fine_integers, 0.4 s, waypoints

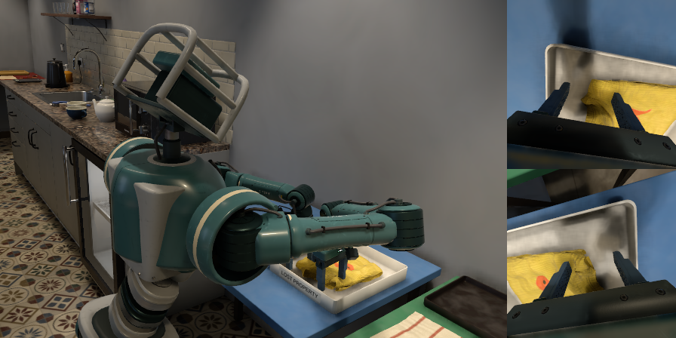R 460 -111 845, 11 1 -99, -99 0 -11, 72. L 460 17 845, 10 1 -99, 99 -5 10, 72. Base. Camera -396 -815 1507, 59 74 -31, 79 -61 5
46020,-11146,84546,-21573,21622,-1039,7174,46037,1670,84537,22286,21213,1244,7176,0,0,0

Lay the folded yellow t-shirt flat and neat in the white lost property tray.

46020,-11146,86546,-21574,21608,-1049,7174,46037,1670,86537,22283,21205,1251,7176,14,15,-2
